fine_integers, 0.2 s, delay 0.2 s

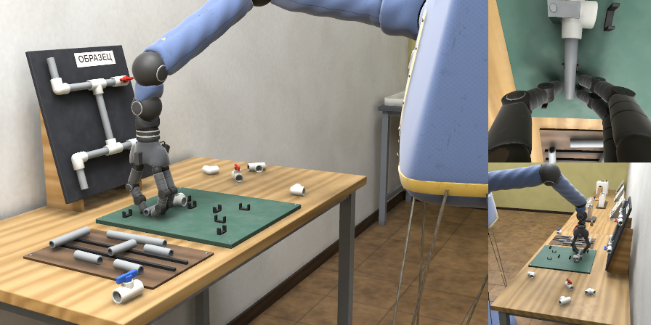R 807 -120 29, 0 1 -100, -96 27 0, 27, tips 0 -26 176, 15 24 178, -15 24 178. Base. Camera 130 1412 514, 26 -94 -22, -96 -26 -1
80731,-12018,2908,-18946,25020,87,2735,0,-2558,17590,1517,2424,17779,-1517,2431,17754,0,0,0

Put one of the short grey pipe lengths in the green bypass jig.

80682,-11854,4446,-18946,25022,87,2825,0,-2534,17583,1517,2487,17776,-1517,2453,17749,-1,3,-2
